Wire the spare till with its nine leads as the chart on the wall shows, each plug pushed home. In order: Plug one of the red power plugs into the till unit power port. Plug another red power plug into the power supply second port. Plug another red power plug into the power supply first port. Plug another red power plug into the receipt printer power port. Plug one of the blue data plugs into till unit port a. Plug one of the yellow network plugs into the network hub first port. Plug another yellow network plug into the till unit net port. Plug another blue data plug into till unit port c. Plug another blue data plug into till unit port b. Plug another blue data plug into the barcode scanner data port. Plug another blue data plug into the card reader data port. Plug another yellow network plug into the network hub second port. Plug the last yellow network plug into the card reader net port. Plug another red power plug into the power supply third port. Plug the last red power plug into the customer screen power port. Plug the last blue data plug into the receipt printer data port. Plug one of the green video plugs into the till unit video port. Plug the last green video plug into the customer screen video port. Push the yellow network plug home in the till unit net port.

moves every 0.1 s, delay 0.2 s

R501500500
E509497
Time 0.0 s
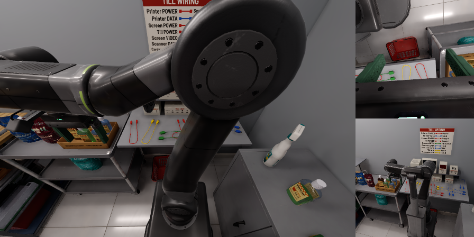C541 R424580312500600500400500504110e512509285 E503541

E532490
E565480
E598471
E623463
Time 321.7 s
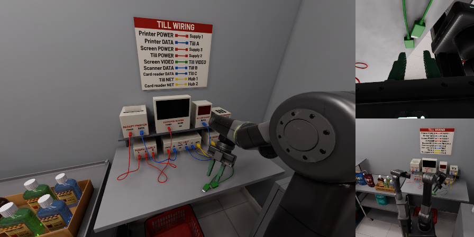C524 R537612342466586463574500433031e548519281 E560524

R492517496500501500500
R490521495
R490521495500501499500
R492518496
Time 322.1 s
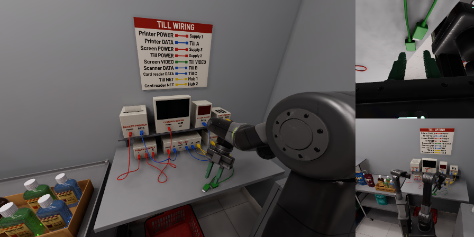C524 R534618341466586463573500432031e547519283 E560524

R494512497501501500500
R497506498
hold
hold
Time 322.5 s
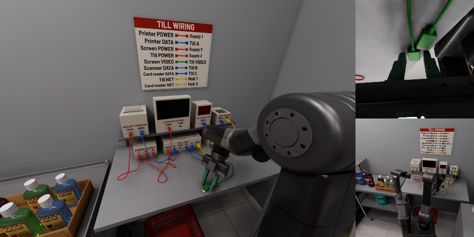C524 R531625339466587464572500431031e546520285 E560524

R501499499500500500469
hold
hold
hold
hold
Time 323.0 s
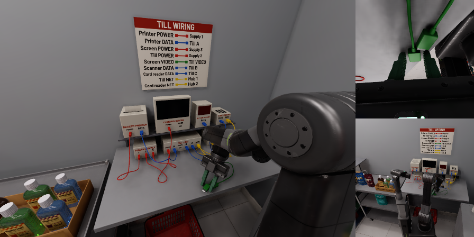C524 R531625339466587464572500431024e546520285 E560524

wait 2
R500490500500503500500
R499475502500508500500
R497464505500515500500
R494459510500523501500
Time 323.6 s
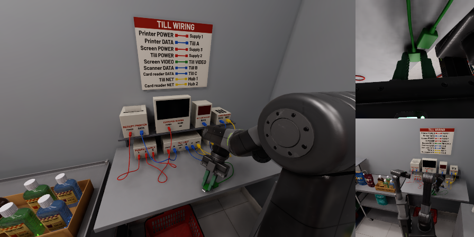C524 R531622339465587465570499428020e547519281 E560524

R492459514500528501500
R491463516500529500500
R489468518500529500500
R488472520500530501500
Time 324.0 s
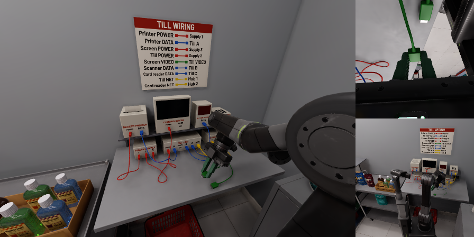C524 R528604345454587480540500408020e548516270 E560524

R487478522500530501500
R486482524500529500500
R485489526500529500500
R485495528501530500500
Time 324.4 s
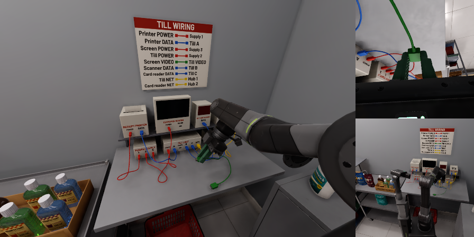C524 R522593354450587502496499400020e549516263 E560524

R485502529501530500500
R486508529501530500500
R488514528501530500500
R489519527501530500500
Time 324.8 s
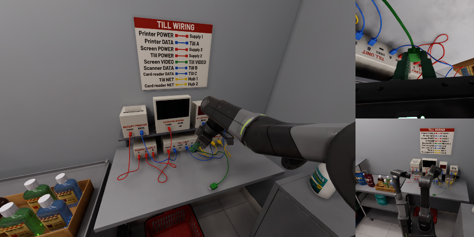C524 R515592367456587523452500412020e548516264 E560524

R489523528500530500500
R489528529500530500500
R490533530501528500500
R491537530501525500500
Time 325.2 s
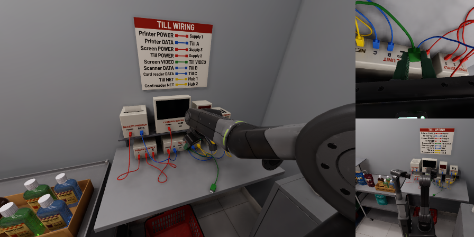C524 R510599378469587539421500438020e545517270 E560524

R493534526501518500500
R495528520
R499518512
R501507505500500499500
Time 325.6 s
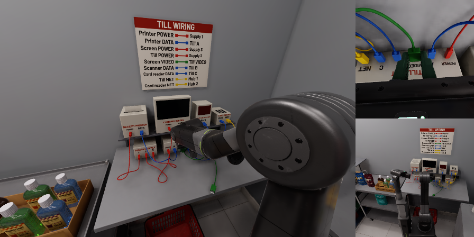C524 R505615392485587548404500471020e535521286 E560524

R501501500
hold
hold
hold
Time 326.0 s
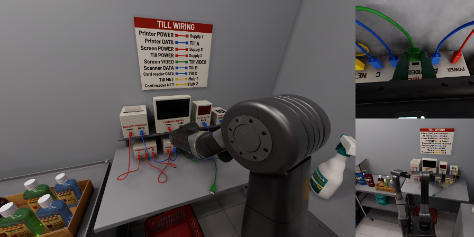C524 R505619394486587548404501472020e534522289 E560524

R500499503
R500498506
R499499508
R499499507
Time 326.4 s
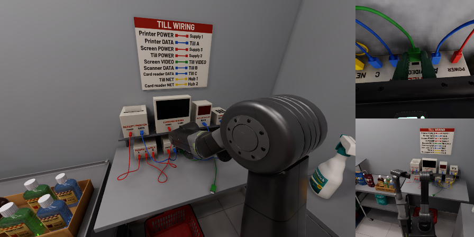C524 R505618396486587548404501472020e533522290 E560524

R499499506
R499499507
R498498508
R498499509
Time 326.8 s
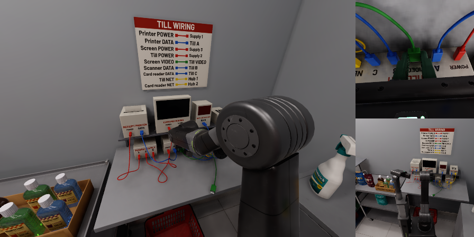C524 R504619399487587547404501471020e532523293 E560524

R498499508
hold
R500499502
R501499500
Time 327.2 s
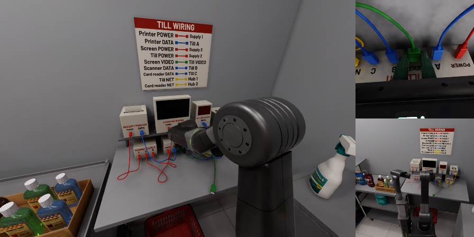C524 R503619400487587547404501472020e532524294 E560524

hold
hold
R501498500500500501519
hold
